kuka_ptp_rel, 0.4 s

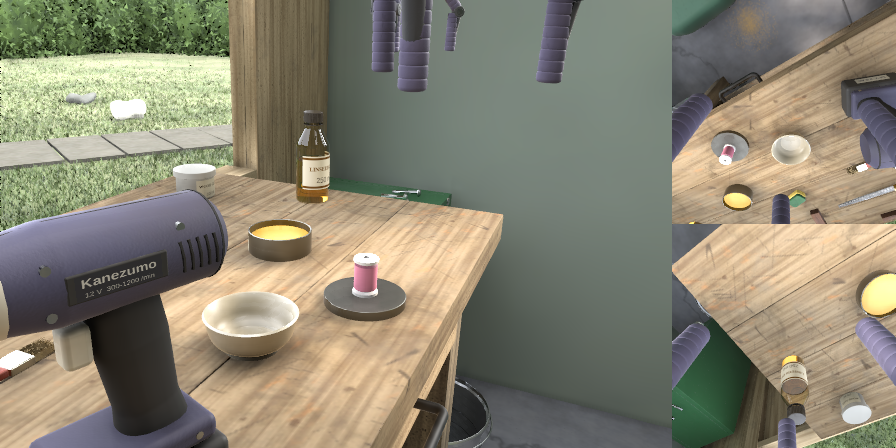R joints -8 48 -4 77 -22 64 19, 640 -132 1058, 0 0 -100, 0 100 0, 102. L joints 12 11 13 101 -25 52 1, 475 326 1065, 0 0 -100, 4 100 0, 102. Torso joints 279. Camera 396 662 1098, 37 -87 -33, -91 -40 3

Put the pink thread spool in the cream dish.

R: PTP_REL {A1 1.99, A2 -0.94, A3 0.02, A4 0.42, A5 -0.14, A6 -0.20, A7 -1.98}
R: GRIP(102.0)
L: PTP_REL {A1 -5.02, A2 8.54, A3 1.63, A4 -4.35, A5 -1.80, A6 -3.75, A7 -13.33}
